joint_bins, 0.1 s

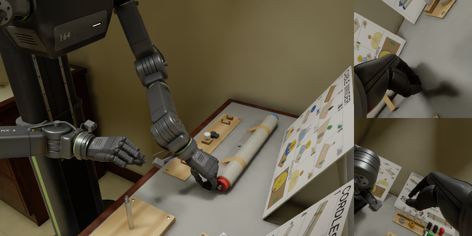R joints -18 49 -35 125 -71 -35 117, 402 -161 172, 67 34 -66, 72 -4 70, 0, tips 13 31 104, 13 48 106, 5 37 62, -8 34 55, -18 33 50. L joints 23 -1 -53 70 160 72 -130, 498 -5 13, 1 26 -96, -100 5 0, 11, tips 12 -22 104, 13 -55 105, 6 -37 52, -9 -36 47, -18 -35 43. Torso joints 832. Base. Camera 792 -622 639, -45 73 -51, 86 50 -4

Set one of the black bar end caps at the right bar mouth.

128 128 128 128 127 128 128 0 128 128 128 128 128 128 128 128 128 128 128 128 128 128 128 126 128 129 130 124 126 130 0 128 135 130 126 122 130 128 129 128 128 128 128 128 128 128 128 128 128 128
